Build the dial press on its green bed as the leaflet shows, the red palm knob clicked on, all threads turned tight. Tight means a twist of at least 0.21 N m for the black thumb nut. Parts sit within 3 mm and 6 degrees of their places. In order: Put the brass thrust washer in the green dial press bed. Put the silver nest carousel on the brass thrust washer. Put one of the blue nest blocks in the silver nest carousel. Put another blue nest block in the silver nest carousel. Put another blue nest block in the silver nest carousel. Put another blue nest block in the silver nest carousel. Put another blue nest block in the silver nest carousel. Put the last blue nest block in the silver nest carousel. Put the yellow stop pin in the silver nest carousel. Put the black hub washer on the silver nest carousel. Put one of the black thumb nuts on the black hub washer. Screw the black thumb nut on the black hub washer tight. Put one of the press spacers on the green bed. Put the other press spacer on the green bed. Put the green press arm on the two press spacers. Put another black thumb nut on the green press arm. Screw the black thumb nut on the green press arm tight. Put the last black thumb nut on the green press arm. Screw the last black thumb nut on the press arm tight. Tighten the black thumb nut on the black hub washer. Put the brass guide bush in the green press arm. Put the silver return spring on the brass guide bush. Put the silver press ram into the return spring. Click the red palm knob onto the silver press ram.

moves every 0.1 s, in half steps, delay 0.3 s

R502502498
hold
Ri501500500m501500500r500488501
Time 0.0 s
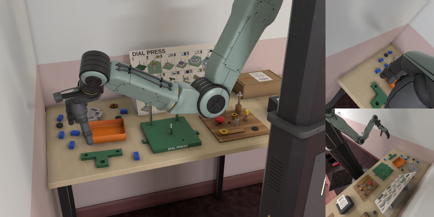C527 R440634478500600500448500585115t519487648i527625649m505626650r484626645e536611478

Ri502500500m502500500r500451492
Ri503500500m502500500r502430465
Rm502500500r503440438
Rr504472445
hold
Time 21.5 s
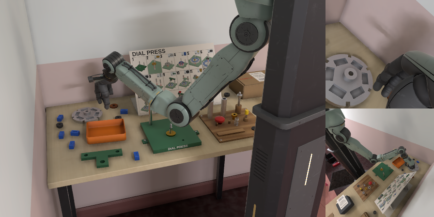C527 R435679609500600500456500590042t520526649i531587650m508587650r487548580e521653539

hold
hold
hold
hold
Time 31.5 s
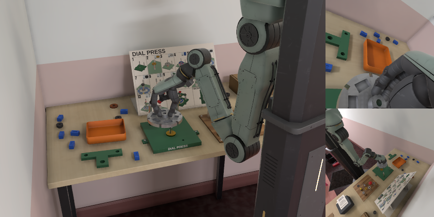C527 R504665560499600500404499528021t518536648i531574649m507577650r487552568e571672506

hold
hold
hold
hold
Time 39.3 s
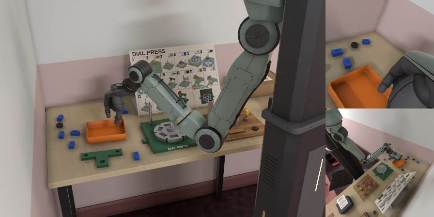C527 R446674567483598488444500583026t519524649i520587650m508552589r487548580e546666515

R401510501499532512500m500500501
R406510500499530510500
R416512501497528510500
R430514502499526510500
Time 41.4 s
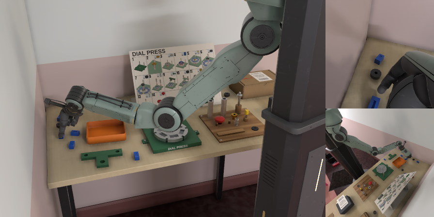C527 R396691569463593498493500600027t519525649i519588650m508553590r487548580e509645516

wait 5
R502498500t500503500i500496500
Rt500506500i500493500
hold
Rt500505500i501493500
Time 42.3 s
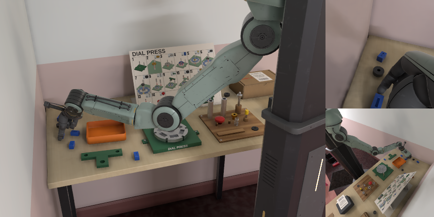C527 R395693569462593498493500600027t519525649i519588650m508553590r487548580e508644516

Rt500504500i501493500
Rt501500500i500497499
Rt501506499i501492498m500500498r500500498
Rt501513497i502488496m500499496r500500496
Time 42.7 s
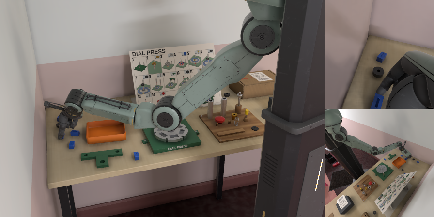C527 R395693570462593498493500600018t519530649i520581651m508553590r487548580e508644516

R502496496t501517496i502486496
R504484496t501516496m500500496r500500496
R506470497t501517496i502485496m500500496r500500497
R512460495m500500496r500500497
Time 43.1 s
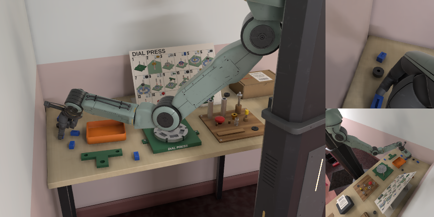C527 R395693570462593498493500600016t520530649i521578650m508553588r487548578e508644516

R525456494m500500496r500501497
R547460490
R566464486t502516496m500500496r500501497
R580470483
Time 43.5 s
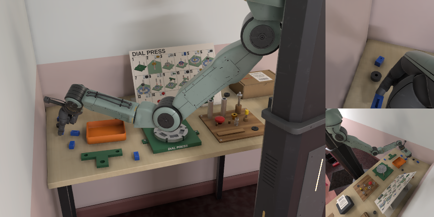C527 R396687569462593498493500600015t519531649i520578650m508552583r487548574e509645516

R588476484m500500497r500501497
R594480484
R602482485m500501498r500501498
R606484487
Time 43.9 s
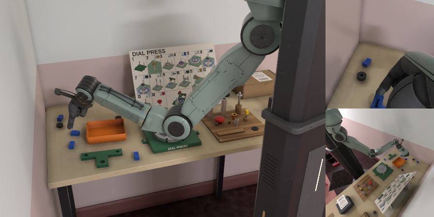C527 R409678566462592498493500600015t519531648i520578650m508552578r487550570e519653513

R607486489
R609488494500492498500
R609492498500480498500
R608492500498472498500
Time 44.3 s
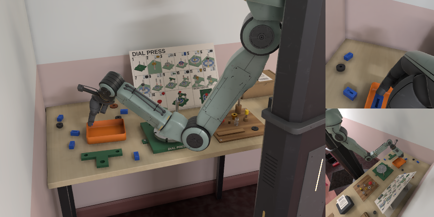C527 R431674563462592498493500600016t519531648i520579650m508553576r487551568e535662510

R610494504498470498500
R610496508500470498500
R607498512500470498500
R601500513500472500500
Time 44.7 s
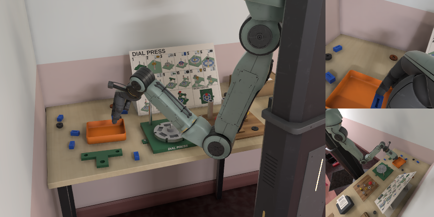C527 R455671563463592493480500598016t519531648i520579650m508553576r487551568e554669508

R595502514500474500500
R589502516500476498500
R583506517500478498500
R581508517500478498500
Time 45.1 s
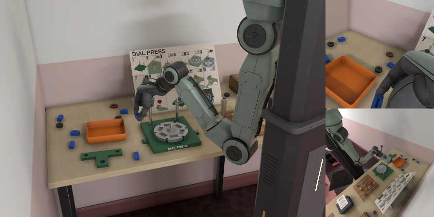C527 R479670565465593484459500591016t519531648i520579650m508553576r487551568e571672503

R579510519500478500500
R579516519500478498500
R571520518500480498500
R557522517500482498500
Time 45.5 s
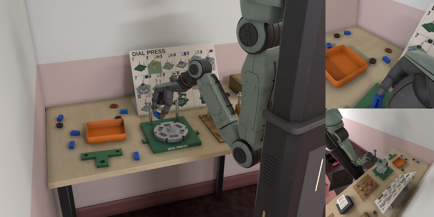C527 R498670568469593479443500582016t519531648i520579650m508553576r487551568e576672498

R541524512500486498500
R522524506500492498500
R508518501500496498500
R504508498
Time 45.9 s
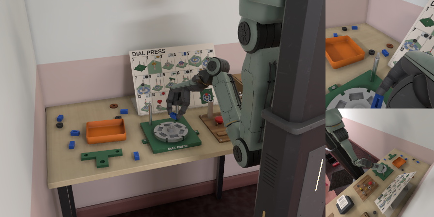C527 R514674572472593474431499572016t519531648i520579650m508553576r487551568e576672498

hold
hold
hold
hold
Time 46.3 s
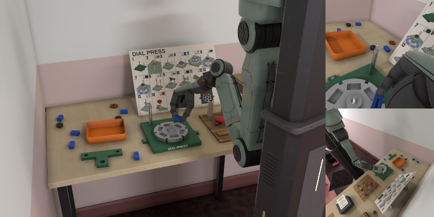C527 R517677573474593473427500569016t519531648i520579650m508553576r487551568e576672497

hold
R500502496
Rt503516496m500501500r500501500
R500502498
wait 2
R502516496500504502500
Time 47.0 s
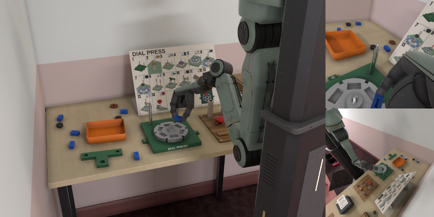C527 R517677573474593473428500569016t519531648i520579650m508553576r487551568e576672497

R502530496502506504500
R502532496502504504500
R502526496
R502518498
